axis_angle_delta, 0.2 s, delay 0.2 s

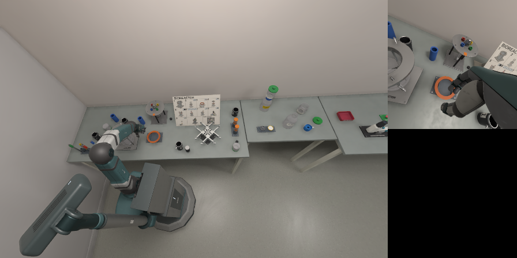R 174 -395 241, 20 28 -94, -15 -94 -31, 34, tips 15 26 125, 21 73 125, 4 77 125. Base. Camera -434 101 1380, 15 -46 -87, -98 -18 -7

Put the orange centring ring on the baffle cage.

position: -0.6 -7.3 -6.1; rotation: -0.87 0.13 0.47 17.3; gripper: 2.9; thumb: 0.0 0.0 0.0; index: 0.0 -0.4 0.0; middle: 0.0 -0.6 0.0
base: 0.0 0.0 0.0
